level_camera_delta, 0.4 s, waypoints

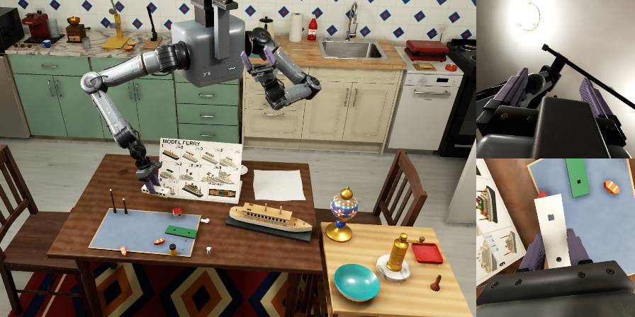R -370 1211 1528, 29 95 -9, -30 0 -95, 39. L 75 585 1609, -45 -88 -13, 84 -37 -40, 94. Base. Camera 1379, 1 56 83, 100 -1 0

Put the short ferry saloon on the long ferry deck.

R660484477500499499461 L500500500 B500500500
